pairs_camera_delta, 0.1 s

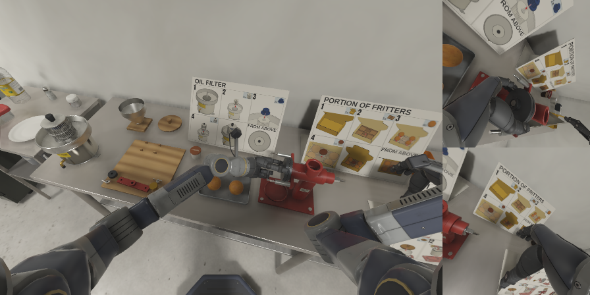R 476 103 506, 0 64 76, 42 -69 58, 96, tips 15 -12 123, 21 106 124, 4 106 125, -13 107 122, -28 104 102. L 208 68 636, 97 19 -16, -18 7 -98, 83, tips 15 -1 124, 23 -98 125, 5 -99 125, -10 -43 56, -22 -42 51. Base. Head 0 50. Camera 1525, 0 -64 -77

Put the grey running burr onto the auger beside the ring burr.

R: position x=+0 y=+0 z=+0 thumb thumb_x=+0 thumb_y=+0 thumb_z=+0 | L: position x=+0 y=+1 z=+0 rotation rx=-0.1 ry=+0.0 rz=+0.1 grip=+13 thumb thumb_x=+0 thumb_y=+8 thumb_z=+0 index index_x=+0 index_y=-4 index_z=+0 middle middle_x=+1 middle_y=-6 middle_z=+1 ring ring_x=+0 ring_y=+1 ring_z=+4 little little_x=+0 little_y=+1 little_z=+4 | base forward=+0 left=+0 turn_left=+0.0
